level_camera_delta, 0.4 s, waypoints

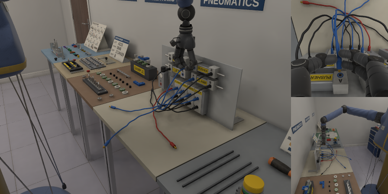R 183 377 1087, 2 100 2, -45 -1 89, 5, tips 0 -17 158, 15 7 161, -15 15 161. Base. Camera 639, -1 43 90, 100 3 0

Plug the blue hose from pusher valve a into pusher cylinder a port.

R505502504500501499495t500504498i500495497m500494497 B500500500
